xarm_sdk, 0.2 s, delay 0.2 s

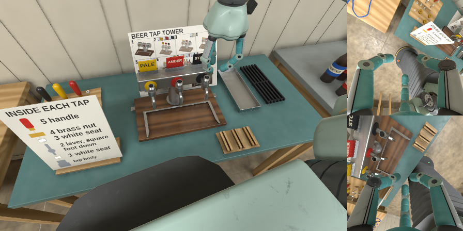R 395 -258 370, 0 0 -100, -99 14 0, 24, tips 0 -20 147, 17 10 147, -17 10 146. L 288 466 539, 21 -17 -96, 77 -58 27, 59, tips 0 38 146, 32 -18 147, -32 -19 146. Base. Head -21 54. Camera 92 -25 649, 55 -21 -81, -35 -94 0
right.set_servo_cartesian([395.4, -258.5, 370.5, 179.8, 0.0, -98.3])
right.set_gripper_position(141)
right.move_thumb(0.0, -20.0, 146.9)
right.move_index(17.0, 10.3, 146.5)
right.move_middle(-17.0, 9.6, 146.4)
left.set_servo_cartesian([288.2, 466.5, 539.3, 164.4, 0.7, 53.0])
left.set_gripper_position(352)
left.move_thumb(0.0, 37.8, 146.4)
left.move_index(32.1, -18.4, 146.6)
left.move_middle(-32.4, -18.8, 146.5)
base.move(0.0, 0.0, 0.0)
head.move(-20.6, 54.2)

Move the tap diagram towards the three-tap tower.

right.set_servo_cartesian([395.2, -258.3, 370.7, 179.8, -0.1, -98.3])
right.set_gripper_position(139)
right.move_thumb(0.0, -20.2, 146.9)
right.move_index(16.3, 9.9, 146.3)
right.move_middle(-16.9, 9.7, 146.4)
left.set_servo_cartesian([287.8, 472.2, 499.2, 159.4, 13.4, 76.7])
left.set_gripper_position(355)
left.move_thumb(0.0, 38.0, 146.5)
left.move_index(32.5, -18.5, 146.6)
left.move_middle(-32.4, -19.1, 146.7)
base.move(0.1, 0.0, 0.0)
